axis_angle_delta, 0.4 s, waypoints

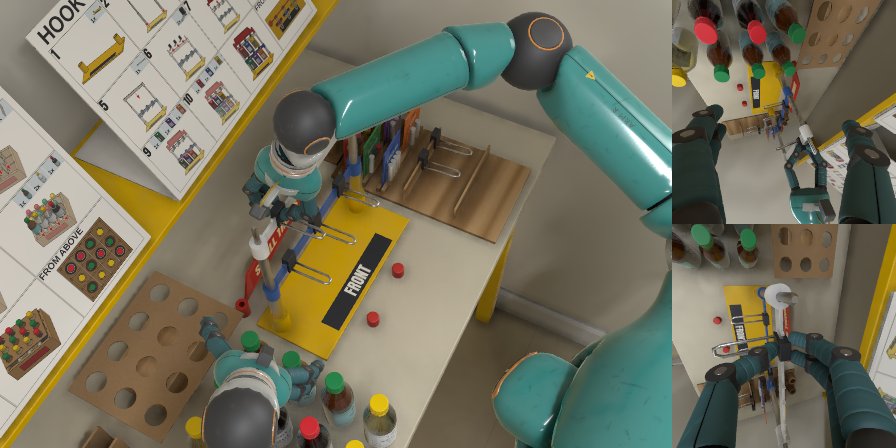R 573 -101 301, 29 0 -96, 96 2 29, 9, tips 0 -14 145, 12 12 146, -12 12 146. L 481 94 303, 36 -54 -76, 93 12 35, 126, tips 0 75 145, 12 -74 147, -12 -74 147. Base. Camera 168 352 1208, 30 -44 -85, -88 -48 -6

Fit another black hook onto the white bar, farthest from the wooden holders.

right position: 0.0 0.0 -0.3; gripper: 1.4; thumb: 0.0 -0.4 0.0; index: 0.0 0.3 0.0; middle: 0.0 0.3 0.0
left position: 0.0 0.0 0.0
base: 0.0 0.0 0.0
